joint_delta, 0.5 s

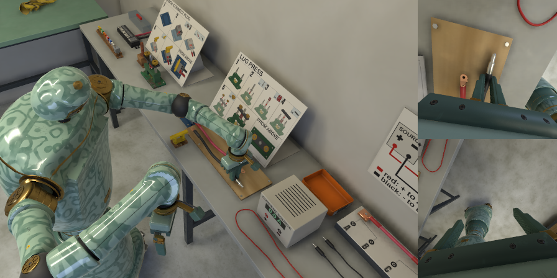R joints 137 49 -100 101 -109 128 -172, 457 -247 277, 0 0 -100, 0 -100 0, 110. L joints 82 19 -65 66 109 -121 -147, 613 151 21, 0 -2 -100, -75 -66 1, 12. Torso joints 272. Base. Camera 606 -683 1112, -8 68 -73, 99 15 3

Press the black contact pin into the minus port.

R500500500501500500500500 L632506472507680369615488
